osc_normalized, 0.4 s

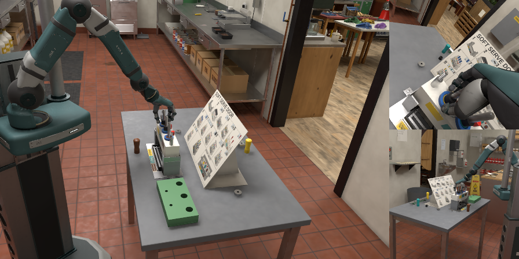R 226 502 1023, -1 2 -100, 36 93 2, 31, tips 15 24 125, 22 70 126, 4 70 125. Base. Camera 1157 -431 1714, -55 68 -49, 75 65 7

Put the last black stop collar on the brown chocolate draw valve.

[-0.003, -0.004, 0.023, 0.000, 0.000, 0.000, 0.21, 0.000, 0.007, 0.000, -0.006, -0.006, 0.000, 0.000, 0.000, 0.000, 0.000, 0.000, 0.000]
